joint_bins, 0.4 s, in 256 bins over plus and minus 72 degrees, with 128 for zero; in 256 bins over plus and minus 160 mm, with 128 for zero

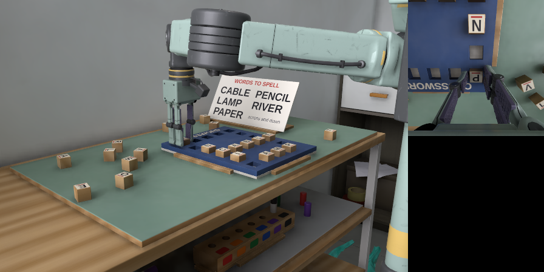R joints -81 97 91 96 -97 -88 -39, 675 289 53, 0 0 -100, -41 91 0, 33. Torso joints 608. Base. Camera -298 618 335, 90 -36 -27, -37 -93 -1

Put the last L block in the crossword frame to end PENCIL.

128 131 126 123 124 125 139 85 129 128 128 128
